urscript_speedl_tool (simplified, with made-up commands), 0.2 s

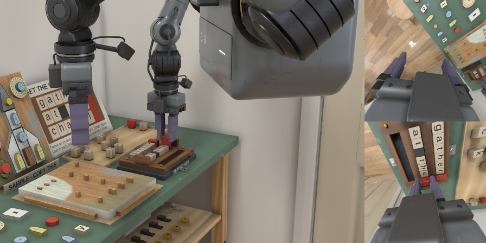R -43 519 1493, 0 100 0, -88 0 47, 27. L -180 319 956, 0 100 0, -19 0 98, 94. Base. Camera 587, 0 31 95, 100 0 0

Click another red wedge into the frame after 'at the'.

right: speedl(in_tool([-0.003, 0.000, 0.022, 0.00, 0.00, 0.00]), a=5)
right: rq_move(254)
left: speedl(in_tool([0.000, 0.000, 0.000, 0.00, 0.00, 0.00]), a=5)
left: rq_move(0)
set_base([0.000, 0.000, 0.00])
